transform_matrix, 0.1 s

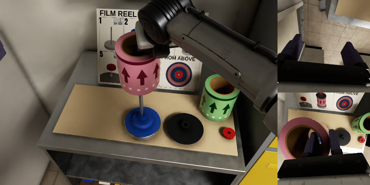R 607 -264 1257, 57 17 -80, 28 -96 0, 27. L 536 172 1257, 0 0 -100, 0 -100 0, 94. Base. Camera 148 -312 1607, 64 14 -75, 15 -99 -5
right matrix: 0.774 0.276 0.570 0.607 0.220 -0.961 0.167 -0.264 0.594 -0.004 -0.805 1.257; gripper: 0.027
left matrix: 1.000 0.002 -0.001 0.536 0.002 -1.000 0.000 0.172 -0.001 0.000 -1.000 1.257; gripper: 0.094
base: 0.000 0.000 0.000

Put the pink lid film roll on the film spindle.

right matrix: 0.799 0.276 0.535 0.606 0.220 -0.961 0.167 -0.264 0.560 -0.015 -0.829 1.254; gripper: 0.001
